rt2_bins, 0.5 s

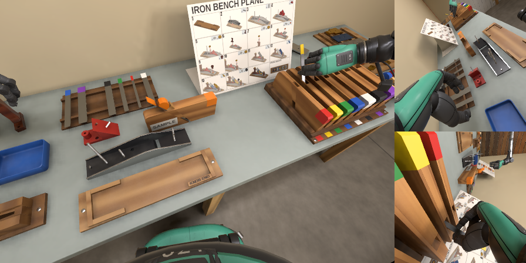R 583 -452 900, 70 18 -69, -26 97 -1, 1, tips 16 35 124, 16 58 126, 6 44 68, -10 41 60, -21 40 55. L 470 402 971, 1 0 -100, -34 94 0, 44, tips 15 -17 124, 24 -76 125, 6 -76 125, -10 -40 66, -22 -39 60. Base. Camera 133 -11 1276, 55 -9 -83, -14 -99 2

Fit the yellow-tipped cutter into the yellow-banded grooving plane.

0 123 127 122 128 128 128 255 128 128 128 128 128 128 128 128 128 128 128 128 128 128 128 128 128 128 128 128 128 131 128 131 128 127 124 129 128 132 126 128 128 128 128 128 128 128 128 128
